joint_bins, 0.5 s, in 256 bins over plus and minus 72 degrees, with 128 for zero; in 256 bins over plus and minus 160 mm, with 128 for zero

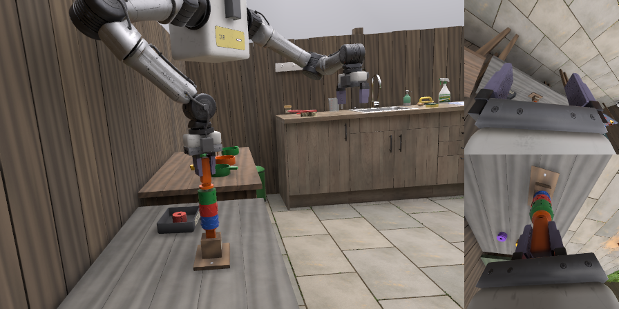R joints 36 79 -98 119 41 -46 95, 223 -416 984, 0 0 -100, 57 82 0, 25. L joints 45 41 -59 105 59 -94 115, 485 210 1126, 1 -3 -100, 88 -47 3, 94. Torso joints 622. Base. Camera 780 -1154 1188, -52 83 -18, 85 52 -7

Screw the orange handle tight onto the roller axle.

121 128 136 128 129 127 178 123 128 128 128 128 128 128 128 255 128 128 128 128
